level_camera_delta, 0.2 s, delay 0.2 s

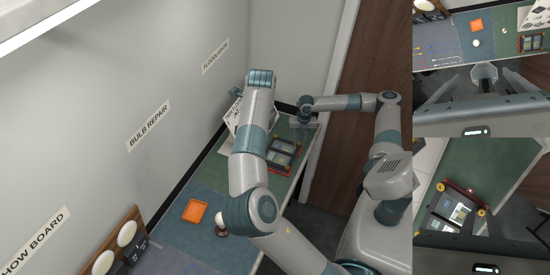R 410 1275 1211, 0 100 0, 100 0 -7, 31. L 112 782 717, 0 100 0, 49 0 87, 128. Base. Camera 1329, -4 71 71, 100 6 0

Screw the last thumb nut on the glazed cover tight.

R500500500500373500500 L500500500500500500500 B500500500
